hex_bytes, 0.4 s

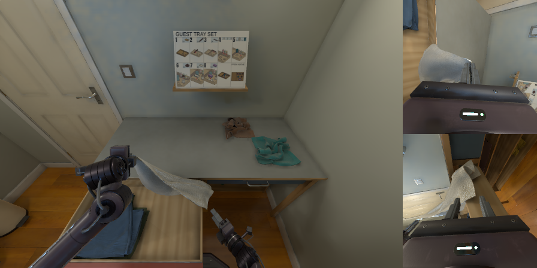R 63 747 210, -52 31 80, 16 95 -26, 46. L -294 439 335, -24 63 74, 0 -76 65, 3. Base. Head 0 43. Camera 1515, 0 68 73, 100 0 0

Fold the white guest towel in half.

80F80182780080080094F800800800800800800FFF800800800800800
